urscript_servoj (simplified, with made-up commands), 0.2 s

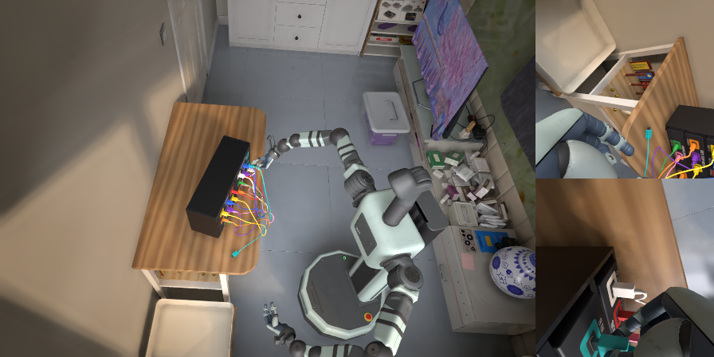R joints 115 103 42 80 18 -24 80, 441 -605 109, 100 7 0, -1 16 -99, 2, tips 9 29 104, 13 48 106, 6 37 53, -8 36 48. L joints 100 49 40 86 -22 -34 54, 556 135 187, -1 -98 18, -50 16 85, 15, tips 12 -20 105, 13 -59 106, 6 -37 62, -8 -34 55. Torso joints 714. Base. Camera 734 459 1658, -19 -52 -83, -96 26 5
right: servoj([2.0087, 1.8058, 0.7406, 1.4022, 0.3129, -0.4188, 1.3895])
right: rq_move(250)
right: set_thumb([0.009, 0.029, 0.104])
right: set_index([0.013, 0.048, 0.106])
right: set_middle([0.006, 0.037, 0.053])
right: set_ring([-0.008, 0.036, 0.048])
left: servoj([1.7446, 0.8480, 0.6985, 1.5037, -0.3800, -0.6009, 0.9470])
left: rq_move(207)
left: set_thumb([0.012, -0.020, 0.105])
left: set_index([0.013, -0.059, 0.106])
left: set_middle([0.006, -0.037, 0.062])
left: set_ring([-0.008, -0.034, 0.055])
set_torso([0.714])
set_base([0.000, 0.000, 0.0000])

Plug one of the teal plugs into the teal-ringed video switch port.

right: servoj([1.9908, 1.8096, 0.7899, 1.4100, 0.3736, -0.4184, 1.3906])
right: rq_move(253)
right: set_thumb([0.013, 0.041, 0.100])
right: set_index([0.015, 0.035, 0.101])
right: set_middle([0.005, 0.037, 0.053])
left: rq_move(206)
left: set_middle([0.006, -0.037, 0.063])
left: set_ring([-0.008, -0.034, 0.056])
set_base([0.000, 0.000, 0.0002])
